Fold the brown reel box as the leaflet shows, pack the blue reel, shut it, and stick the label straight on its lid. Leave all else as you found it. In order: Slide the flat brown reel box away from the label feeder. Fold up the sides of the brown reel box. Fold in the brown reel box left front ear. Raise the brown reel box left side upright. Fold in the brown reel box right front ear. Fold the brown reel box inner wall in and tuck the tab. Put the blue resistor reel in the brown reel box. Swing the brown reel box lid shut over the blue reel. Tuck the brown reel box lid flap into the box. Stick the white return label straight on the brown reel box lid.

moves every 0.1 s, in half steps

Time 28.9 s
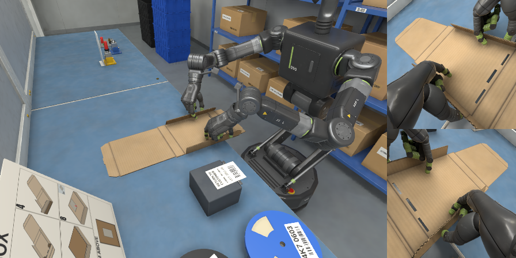C539 R508642453530595499444517419025t514518625i516573626m506544569r490540562l479539556e537613543 L528641413515596525599485498053t511498624i518405625m506456571r490459563l479461557e618616387

R498508525495470497500t501491499i499512499m500500506r500501504l500499503 L524512481506528498500m500500497r500500497l500500498
R502510516498478499500t500487500i499517499m500500506 L516512490501520498500t502497501i498509501m500500497r500500497l500500498
Rt500486500i499521499m500501503r500500502l500500502 Lt501495500i498512500m500500497r500500497l500500498
Ri498521498 Lt501497500i499510500r500499499l500499499
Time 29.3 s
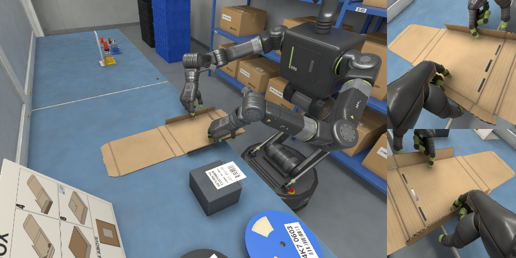C539 R507641457530595500456514411043t515505625i516584626m506543575r490541566l479539559e537614545 L531641411516596525598488485045t514492625i516408626m506456568r490459560l479460555e620616386

Ri498520497 Lt501498500i499509500m500500501r500499500
Ri498516497 Lt501500500r500500502l501500501
R504510499 L512508499500498500500i499505500m500500503l501501502e516502490
Ri499504499m500501500 L524502498498490515500r500501503e546514478
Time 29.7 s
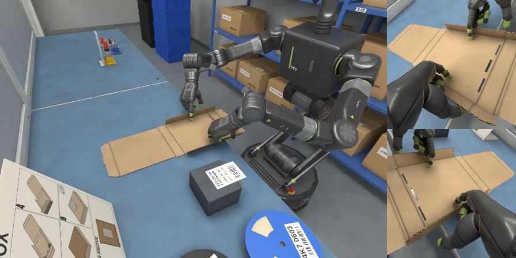C539 R507642457530595499456513411057t515500625i515602624m506543575r490540566l479539560e537614545 L531641411515596525598489486043t514492625i516411625m506456569r490459561l479460555e621617386

Ri499500500 L532494498496484526500m500500502l500500502
Ri499499500 L533486500497482534500t501506500i500496501m500500502r500500502
Ri500497501m500501500 L530484504495484536500t500507500i500493500m500500504r500500502l500500502
Ri500495501 L527488509493488537500t500507500i500494500r500500502
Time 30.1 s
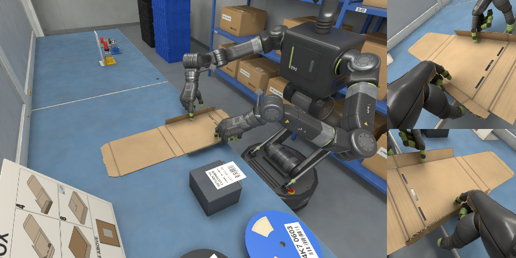C539 R507642456530595499455513411057t515500625i514602624m506544575r490540566l479539560e537614546 L536640411490597522599511497048t515496625i515410626m506456572r490459564l479460558e636622380

Ri500494501 L525490522491490537500r500500502l500500502
Ri500492501 L520494536491492537500
Ri500491502 L505490544493488529500l500500501
Ri500490502 L484480541500476515500
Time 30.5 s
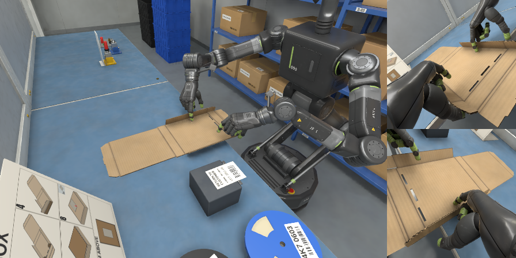C539 R507642456530595499455513411056t515500625i514600624m506544574r490540566l479539560e537614545 L539638416465593515594535503053t514500625i515407626m506456574r490459566l478461559e646630381

Ri501489502 L462474529508464506500
Ri501488502m499500500 L448478506511460501500t502499500
Ri501488502 L449490478509462502500
Ri500488502 L458502457509464502500
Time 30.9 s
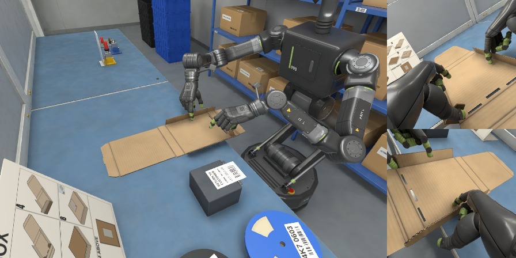C539 R507641456530595499455513411054t515500625i515596625m506544574r490540566l479539560e537614545 L529634418459591511589536529054t515501625i515407626m506456574r490459566l478461560e635634389

Ri500488501m500500501 L471506475506480498500
L476500519501506489500
L481488544499526482500t500498500
L484478535503532479500
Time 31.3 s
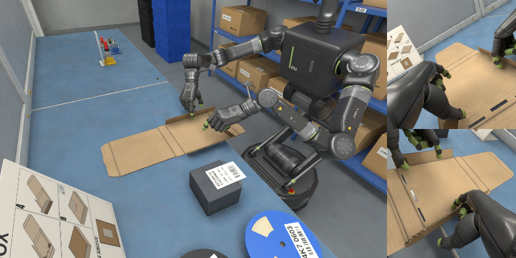C539 R507641456530595499455513411051t515500625i516590626m506543575r490540566l479539560e537614545 L524634419465593513591530530053t516499625i515407626m506456574r490459566l478461560e628632392

L489472513505532478500t499499500
Ri499496501 L493470498505532478500i500501500m500500499l501500499
L499474490503534481500r500500499
Ri499497500 L509482487502536483500t500499500m500501500r500501500l501500500
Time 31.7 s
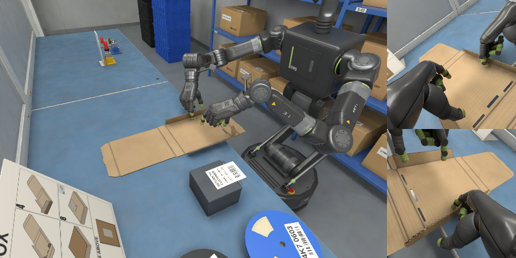C539 R507641456530595499455513411051t515500625i515589626m506543575r490540566l479539560e537614545 L523629420484596521599515509051t515498625i515408626m506456573r490459566l479461559e621623389

Ri499498500m500501500 L515492486500536485500
Ri499499500 L518500483496536486500m500500499r500500499l500500499
Ri499500500 L518504483495538489500t500501500i500499500m500499500r500500501l500500501
L521504484495538489500t500499500i500501500r500499500l499500500
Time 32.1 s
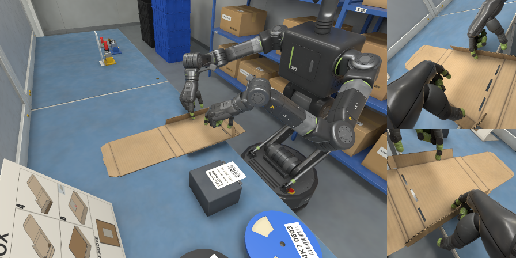C539 R507641456530595499455513411051t515500625i515589626m506544574r490540566l479539560e537614545 L526629417497598522599506486050t515498625i515408626m506457573r490460565l479461559e619618388

Ri499501500 L521506484497538488500m500500499
L521506484495538489500t500499500m500500499r500500499l500500499
Ri499502499 L521516486498536494500t500499500i500501500m500500501r500500501l501500500
L521530486501532502500m500500501r499500500
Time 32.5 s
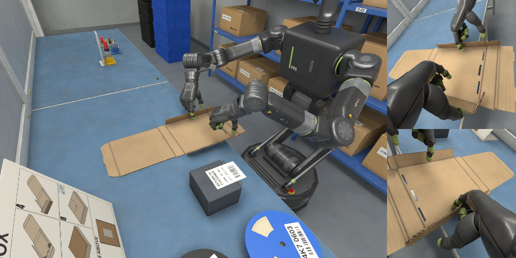C539 R507641456530595499456513411051t515500625i515590626m506544575r490540566l479539560e537614545 L531631413511598518590498457049t515497625i515409626m506456573r490460565l479461559e617614387

Ri499503499m500499500 L513546495503522503500
L499552511499512498500
Ri499504500 L488546524492502486500t500499500i500501500
L483530529485500475500m500500499r500500499l500500499
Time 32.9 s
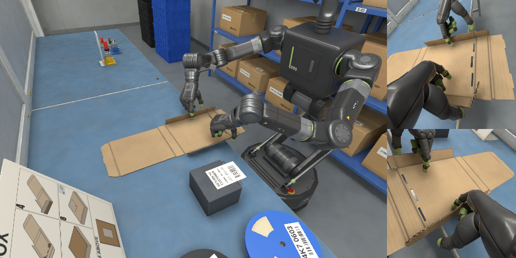C539 R507641456530595499455513411051t515500625i515590625m506543575r490540566l479539560e537614545 L532640414513598517585498448049t515497625i515410626m506456574r490460566l479461559e617618390

Ri499505500 L484512525484498477500
L492512517490500486500
Ri499505499 L500514508
Rm500500499
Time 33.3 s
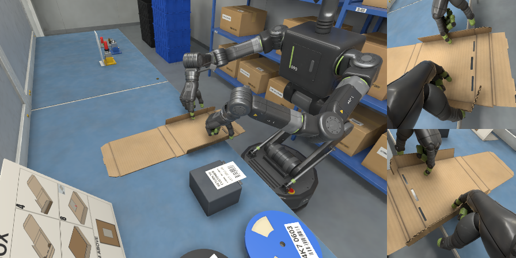C539 R508641457530595499455513411052t515500625i515591626m506543574r490540566l479539560e537614545 L530641416523597509585484449048t515499624i514417625m506456573r490460565l479461558e611614393

Ri500506499
R504510501501498498500m500501500 Li501493500
R509504510493504506500i500507499
R513498519483512515500 Lt500497500
R517490526475514521500
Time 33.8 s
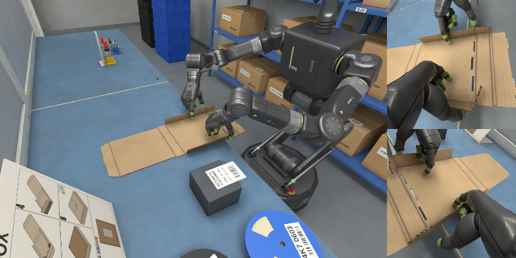C539 R508642458524597492451506413055t515500625i515597625m506544574r490540566l479539560e538617551 L529641416523597509585485449048t515500624i514417625m506456573r490460565l479461558e611614393

R517484526473514524500i500497501
R521484524472512526500i500496501
R525488516472510528500
R536494503474508527500
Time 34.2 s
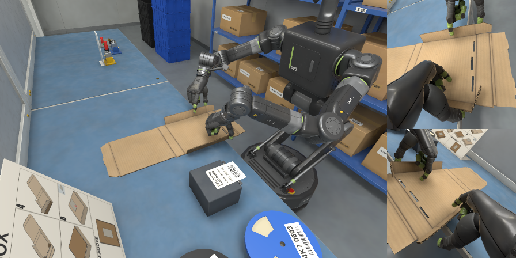C539 R511639461505596472445479419053t515500625i515594626m506544574r490540566l479539560e544623566 L529641417523597509585485449048t514500624i514417625m506456573r490460565l479461558e611614393

R542494487478510526500i500499500
R534486470483520515500
R514476457490530503500
R484476455492536494500
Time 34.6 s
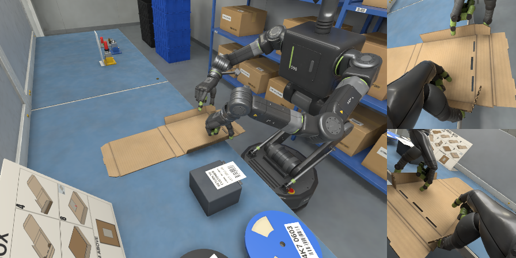C539 R517636456489591461438463430054t514500625i515593626m506544574r490540566l479539560e548630565 L529641417523597509585485449048t514500624i514417625m506456573r490460565l479461558e611614393

R463484460494538491500t501501500
R445496479494538493500
R448502493493532496500t501503500
R496502486493518504500e507514478
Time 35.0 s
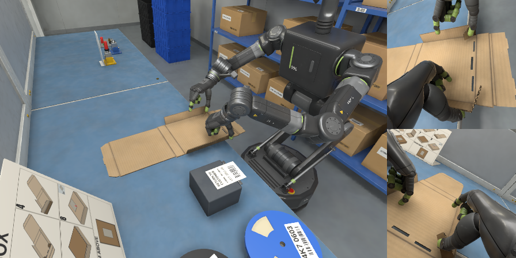C539 R507635451484590460421464450054t515500624i515593626m506544574r490540566l479539560e548633553 L529641417523597509585485449048t514500624i514417625m506456573r490460565l479461558e611614393

R557498473495502514500t500499500i500503500
R594492490493494522500
R603492521490496525500t499497500
R602492541487498528500t500496500i501503500
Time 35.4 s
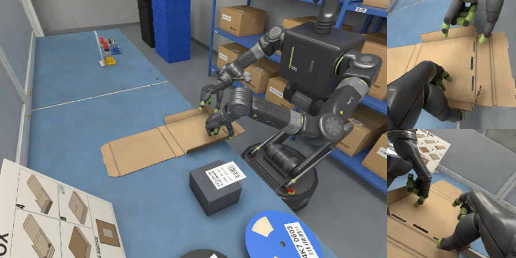C539 R522633449472585455427451453056t515498624i515596625m506544574r490540566l479539560e553640554 L530641416523597509585485449048t514500624i514417625m506456573r490460565l479461558e611614393

R602496543487498528500e554542550
R598508540487500528500t500496500i500503500e563544552
R593524538485500529500e576548554
R578550529483502529500e594550558
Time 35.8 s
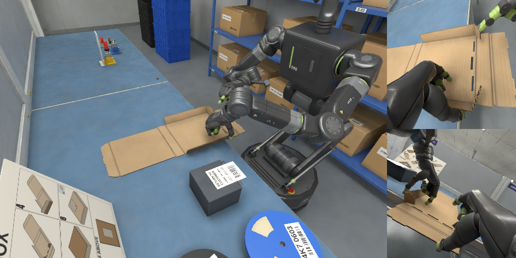C539 R539633456458574448437435458063t515494624i515600625m506544574r490540566l479539560e566649564 L530641417523597509585485449048t514500624i514417625m506456573r490460565l479461558e611614393

R566570522479504530500e606546559
R560584517479504530500e609536554
R555592514479504530500e596526543
R537602507480504528500e568516521
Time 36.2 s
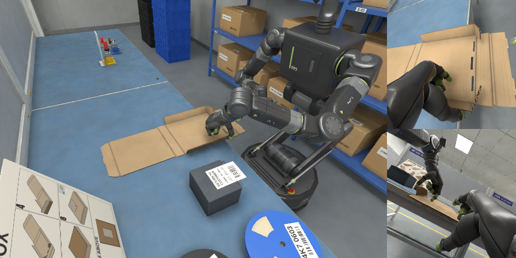C539 R553649461441553439454416472063t515493624i515600625m506544574r490540566l479539560e587657575 L530641417523597509585485449048t514499624i514417625m506456573r490460565l479461558e611614393

R516602500481502524500
R503568497487500514500
hold
hold
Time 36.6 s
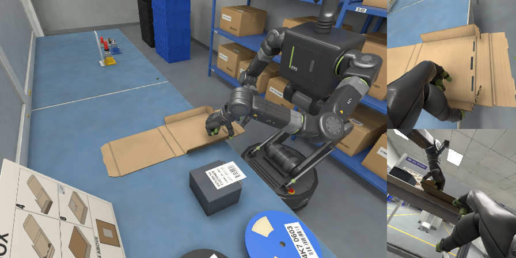C539 R555663460435540436463409480063t515493624i515600626m506544574r490540566l479539560e592658575 L530641417523597509585485449048t514499624i514417625m506456573r490460565l479461558e611614393

hold
hold
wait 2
R499500502
hold
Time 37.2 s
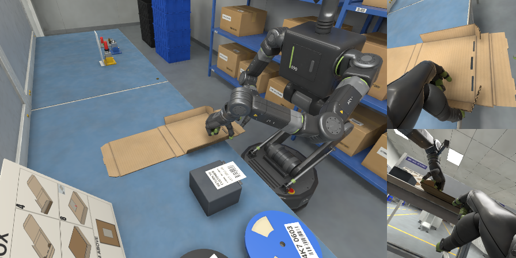C539 R555663460435541436463409480063t515493624i515600626m506544574r490540566l479539560e591658575 L530641417523597509585485449048t514499624i514417625m506456573r490460565l479461558e611614393

hold
hold
R474488488
R451474478
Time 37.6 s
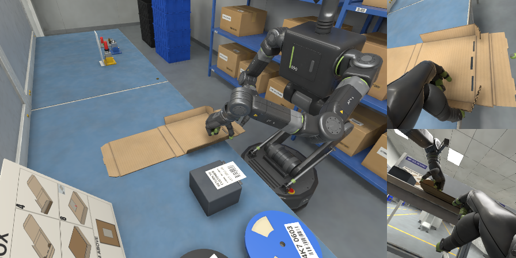C539 R554662460435541436463409480063t515493624i515600626m506544574r490540566l479539560e591658574 L530641417523597509585485449048t514499624i514417625m506456573r490460565l479461558e611614393

R454450481502494499500
R474434495505486497500
R478430504509474494500
R474442505508466492500i500504499e426448540
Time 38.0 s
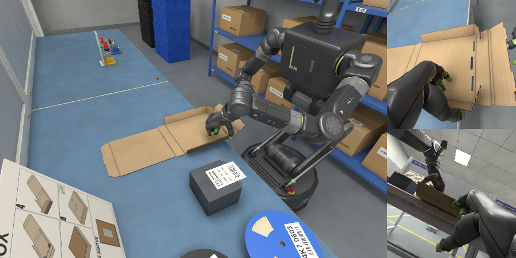C539 R546650457445546430463412471061t515493624i515595627m506544574r490540566l479539560e583655576 L530641417523597509585485449048t514499624i514416625m506456573r490460565l479461558e611614393

R472456503507462494500
R472468503505460497500i500508498
R472476503505460497500i500509498
R470480504507460496500i500509497
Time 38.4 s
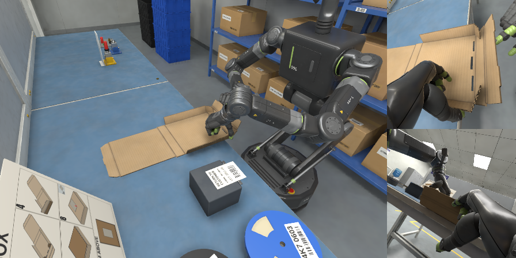C539 R542644457468550420470414458063t515493624i515598626m506544574r490540566l479539560e569643584 L529641417523597509585485449048t514499624i514417625m506456573r490460565l479461558e611614393

R469482502508462498500i500508497
R469484502511462501500
R472486503513462503500i500508497
R472488503514462505500
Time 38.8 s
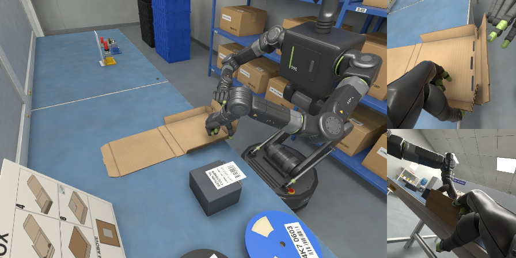C539 R537641458489557418485418445063t515493624i516598626m506544574r490540566l479539560e563636586 L529641417523597509585485449048t514499624i514417625m506456573r490460565l479461558e611614393

R472490505516464506500
R472492505516464506500i499508496e473488476
R472490505516464506500i499503498e468484471
R474492503516464506500i500499500e464484464
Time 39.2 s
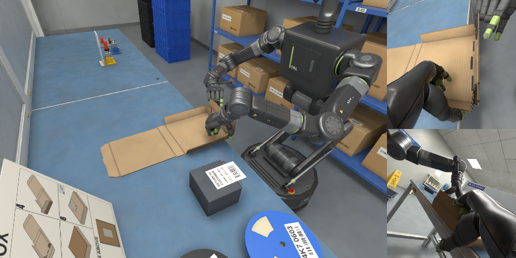C539 R532639459507565424504424435064t515493624i515601625m506544574r490540566l479539560e558634581 L529641417523597509585485449048t514499624i514417625m506456573r490460565l479461558e611614393

R474492503519464508500
R474492503519464508500
R474492503519464508500i500503499
R475492500517464508500
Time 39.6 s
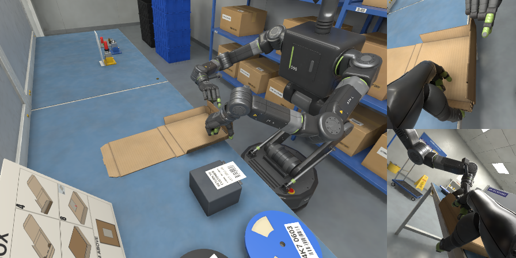C539 R528638460519573434523432431062t515493624i515596627m506544574r490540566l479539560e549628573 L529641417523597509585485449048t514499624i514417625m506456573r490460565l479461558e611614393

R475492500519464508500r499501501
R475492500519464508500
R475492500519464508500
R474494496519464508500 L505514503498500494500
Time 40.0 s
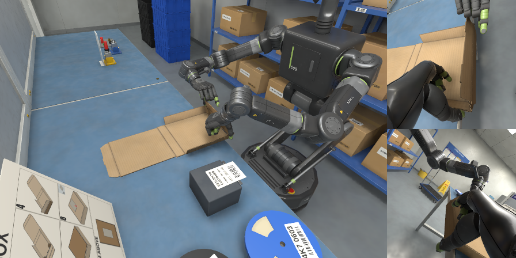C539 R523636461531582451546442433062t515493624i515596627m506544574r489540566l479539560e541621561 L529641417523597509585485449048t514499624i514417625m506456573r490460565l479461558e611614393

R472494487519464509500 L504514507498498494500
R474492474517468510500r501500500 L501512512500496494500
R490490463513486509500 L500512516501494496500
R506496461510506506500m500500501 L501510518499494496500
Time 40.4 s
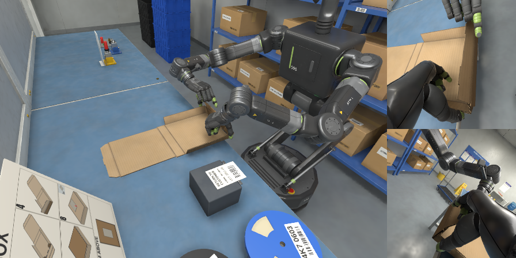C539 R520633456532588465560452436062t515493624i515596627m506544574r490541566l479539560e536612545 L529641418523597511586485452048t512500624i514418625m506456573r490460565l479461558e611614393

R515502463508518506500 L501508520499494496500
R516500465505520505500t500502501i499505499 L499508521499494496500
R512498474t500504501m500500499r500500499l500500499 L500508516
Ri499504499 L501508510501498498500
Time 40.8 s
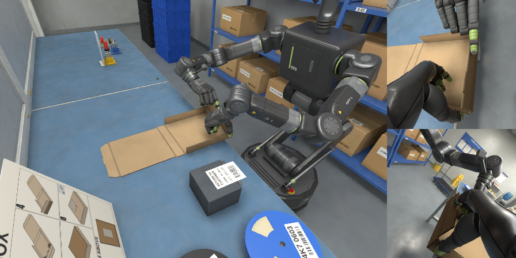C539 R522633451527590465555456429069t515488623i516599626m506544574r490541566l479539559e536612545 L529641420523597511588484455049t511500623i514417625m506456573r490460565l479461558e611615393

Rm500500498r500500498 L502508508
hold
hold
R499502496500510500500 L503508510499498498500
R495502495502516501500 L501508510
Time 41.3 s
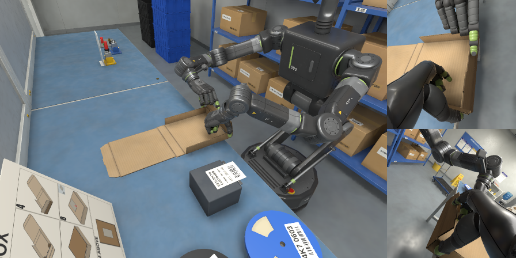C539 R522633451526590465554456428069t516487623i517600626m506544572r490541564l478539559e536612546 L528641420523597512588484455049t510500623i514417625m506456573r490460565l479461558e611615393

R495502495502514499500
hold
hold
R501502496
hold
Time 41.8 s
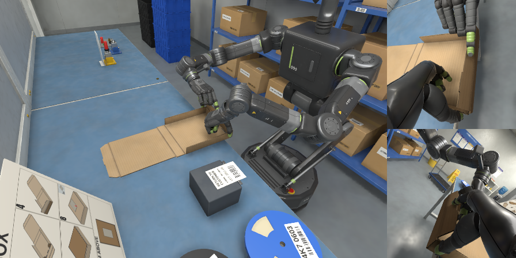C539 R521634451524590464550457424069t516488623i518600626m506544572r490541564l478539559e536612547 L528641420523597511588484456049t510500623i514417625m506456573r490460565l479461558e611615394

R498504494503508503500 L502508508499498498500
R494506493510522508500 L503508510499494498500
R491510490519530509500 L504508509499492498500
R491514488526530512500 L504508509502492499500
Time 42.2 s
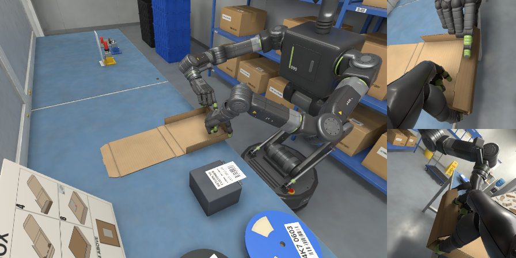C539 R520634451518593467544462419068t515490623i518601626m506544572r490541564l478539559e536611550 L528641420522597512589484458049t509500623i514416625m506456573r490460565l479461558e611615393

R493514487523524510500 L504508509502494499500
hold
hold
hold
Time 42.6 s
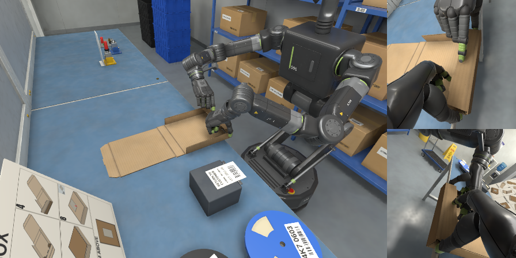C539 R519635449510597476535474410067t516490624i517601626m506544572r490541564l478539559e535607550 L529641420521597513591485460049t508500623i514416625m506456573r490460565l479461558e612616393

R499512496514502507500
R499516496525502510500
R503520495532498512500
R503522495530496513500l500500499
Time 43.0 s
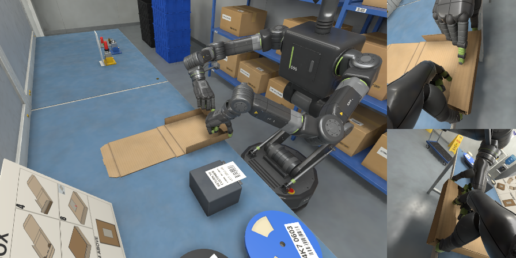C539 R518637449505599488537487408066t516492624i516602625m506544572r490541564l478539559e534603546 L529641420521597513591485460049t508500623i514416625m506456573r490460565l479461558e612616393

R503520497523496508500
hold
hold
hold
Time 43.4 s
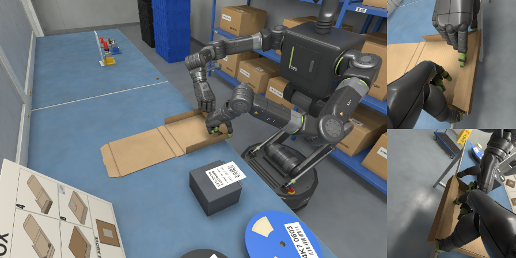C539 R519638449502600496538496408066t516492624i515603625m506544572r490540564l478539558e533601543 L529641420521597513591486460049t509500623i514416625m506456573r490460565l479461558e612616393

L503500510500510506500
L504494509503522518500
L508488508504522530500
L509484504505516536500t505495501
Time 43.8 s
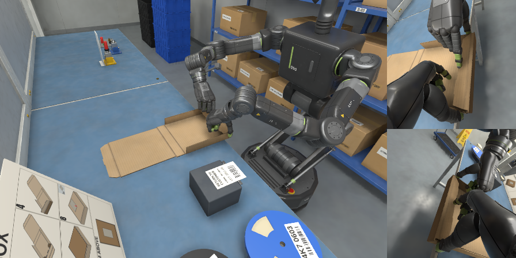C539 R518638449502600496538496408066t516492624i515603625m506544572r490540564l478539558e533601543 L529640421512599512587496450053t511501623i515410625m506456573r490460565l479461558e615618391

L513484503508510539500t504495501
L513484501510508539500
L513486503510510539500
L513486503511514534500e543528491
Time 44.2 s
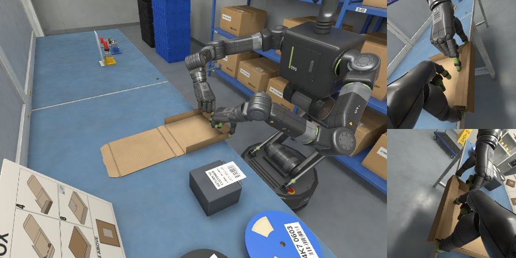C539 R518638449502600496538496408066t516492624i514603625m506544572r490540564l478539558e533601543 L530637421486597518580521444052t512500624i515410625m506456573r490460565l479461558e625626389

L514488505510522529500
L514490505510530522500m500500499
L512494505508536514500
L510496508504540507500
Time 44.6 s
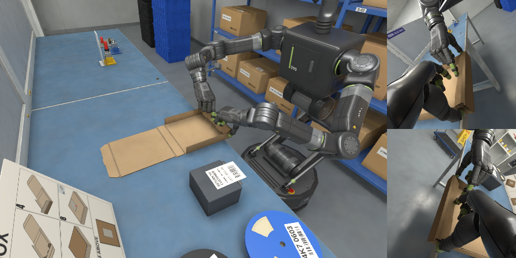C539 R518638449502600496538496408066t516492624i514603625m506544572r490540564l478539558e533601543 L532636422475593528563537432052t513500624i515410625m506456572r490460565l479461558e629629388

L510498508501542504500
L510498508502540499500
L510498508502540499500
L511498510499542498500
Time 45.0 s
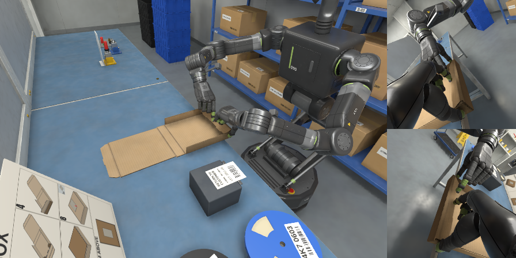C539 R518638449502600496538496408066t516492624i514603625m506544572r490540564l478539558e533601543 L535635424483592535540539417052t513500624i515410625m506456572r490460565l479461558e622626390

L511500510493540498500
L509502512489538497500
L507504517480530495500t502496501m500500501
L505506519471522493500t501498501i500497500m500500502r500500501l500500501
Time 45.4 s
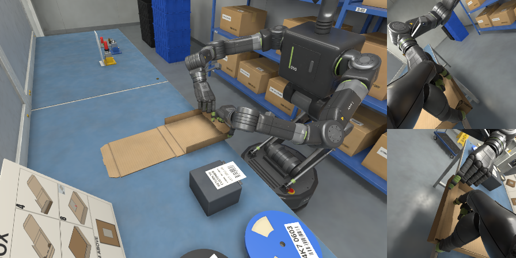C539 R518638449502600496538496408066t516492624i514603625m506544572r490540564l478539558e533601543 L537636425493595531518532407054t514502624i515410625m506456572r490460565l479461558e614620393

L503510520463512491500t501501501i500493500
L499512519461502492500t501497501i501496500
L494514518461490492500t501501501i501493500
L493512514467482494500t500501501i500494500
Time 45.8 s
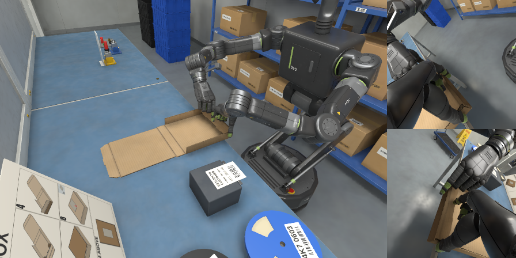C539 R518638449502600496538496408066t516492624i514603625m506544572r490540564l478539558e533601543 L537638427499600509515510402062t515508624i515404625m506456574r490460566l478461559e610615395

L495508512479486497500
Lt500494502
Lt500491503
Lt500490503
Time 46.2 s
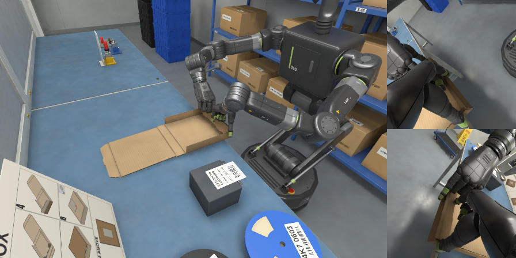C539 R519638449502600496538496408066t516492624i515603625m506544572r490540564l478539558e533601543 L536640428500600497522497403071t515514622i515400626m506456574r490460566l478461559e609615395

Lt500489503
Lt500488503
Lt500488503
hold
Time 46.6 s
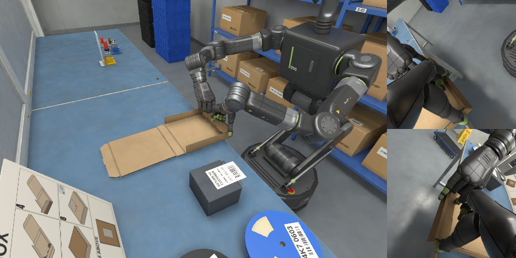C539 R519638449502600496538496408066t516492624i515603625m506544572r490540564l478539558e533601543 L536640428500600497522497403067t515510624i515400626m506456574r490460566l478461559e609615395

Lt500490503
Lt500490503
R499512502507502494500t499502501 L502500501502494499500t500489503
R497516503509502485500t499499500i501500500m500500501r500500501l501500501 L504502499504488499500t500491503i500496499
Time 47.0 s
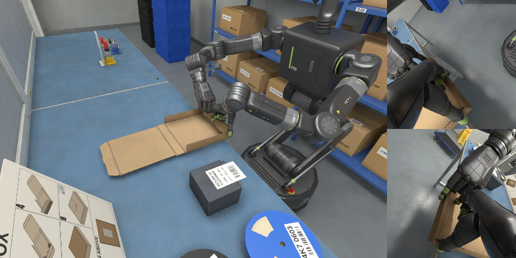C539 R519638449503600497538496408066t516492624i515603625m506544572r490540564l478539558e533601543 L536640428500600497523497403066t515509624i515400626m506456574r490460566l478461559e610615394

R497518503511504480500t499498500m500500502r500500502l501500502 L503504497504486499500
R497518503511504480500i500501500 L501506498502488501500t501494502i500496499
R495518503513502480500t500499500i499500500 L501504498502492501500i500497499
R497518503513498480500t500498500i500501500 Lt502497501i499497499
